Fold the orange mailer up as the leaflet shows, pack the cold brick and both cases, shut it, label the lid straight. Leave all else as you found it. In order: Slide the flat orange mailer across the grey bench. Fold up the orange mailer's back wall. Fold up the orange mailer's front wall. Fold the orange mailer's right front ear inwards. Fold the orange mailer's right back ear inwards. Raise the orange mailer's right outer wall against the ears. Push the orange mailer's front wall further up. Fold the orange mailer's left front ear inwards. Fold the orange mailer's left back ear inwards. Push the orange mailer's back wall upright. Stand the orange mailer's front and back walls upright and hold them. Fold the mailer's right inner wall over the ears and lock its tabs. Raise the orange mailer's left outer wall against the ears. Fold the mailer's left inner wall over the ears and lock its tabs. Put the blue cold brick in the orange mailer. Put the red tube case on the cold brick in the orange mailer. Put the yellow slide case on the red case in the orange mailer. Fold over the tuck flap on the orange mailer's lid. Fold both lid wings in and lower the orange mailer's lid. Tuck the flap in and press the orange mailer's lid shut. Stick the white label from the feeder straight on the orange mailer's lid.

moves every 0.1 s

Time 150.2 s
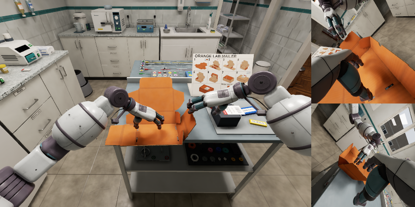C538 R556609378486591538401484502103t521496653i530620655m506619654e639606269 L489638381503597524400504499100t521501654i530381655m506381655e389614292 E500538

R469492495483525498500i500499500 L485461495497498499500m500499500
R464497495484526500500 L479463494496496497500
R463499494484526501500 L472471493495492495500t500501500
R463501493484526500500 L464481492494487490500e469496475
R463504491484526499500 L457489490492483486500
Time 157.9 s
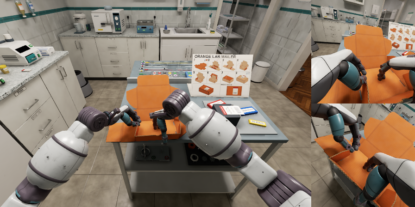C538 R507642373501598479469520593102t522496653i530619655m506618654e600622293 L477637384564576505507500400008t523454651i529427653m506424653e385634263 E500538

L516503491t498519506
R501510501 L510504493t497517504
Rm499515500 L500502499t499510501
L480502503
Rm499515500 L461503506t500502500
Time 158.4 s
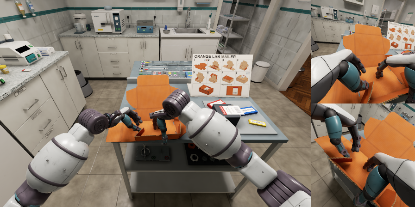C538 R507642373501598479469520593102t522496653i530619655m506618654e599622293 L475637382564577505507500400031t521471655i529420655m506420654e385635261 E500538

L453505510t500499500
Rt499502500m499516500 L454505515t500494499
L459507523t501493499
L464509530
Rt499501501 L470510535t500497499
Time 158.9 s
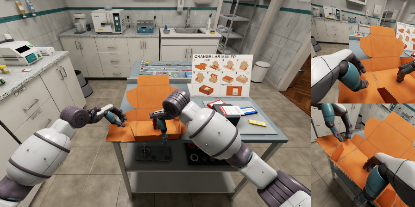C538 R507642373501598479469520593101t521497653i530619655m505619654e600622293 L455640390564576505507500400025t521465654i529420655m506420654e376628260 E500538

Rm500516500 L476508538
L485506539
Rt500501500 L495506537
Rt500499500i500499500m500509500 L505505529
Rt501503500i500497500m500501500 L513505519
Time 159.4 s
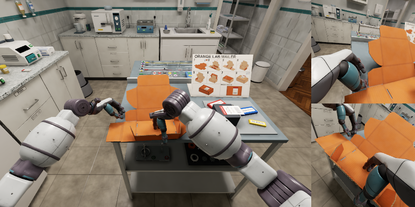C538 R507642373501598479469520593102t521496654i530618655m506619654e600622293 L449643409565576504507500400023t521464653i529420655m506420654e381625273 E500538

Rt501506501i500495501m500498500 L517504506
Rt500505501i500497501 L517504494
Rt500503500i500498500m500498501 L513503483
Rt500501500 L508501476
Rt500499500m500500502 L506496475
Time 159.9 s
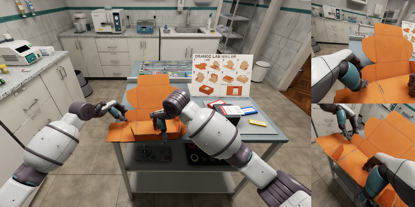C538 R507642373501598479469520593094t522501654i530614655m506616653e600622293 L456643402564577505508500400024t521464653i529420655m506420654e382628270 E500538

Rt500499500m500499502 L508493477
L512490481e493500491
Ri500501500m500499501 L516488485i501502500
Rt500500499 L519489489
L523491492
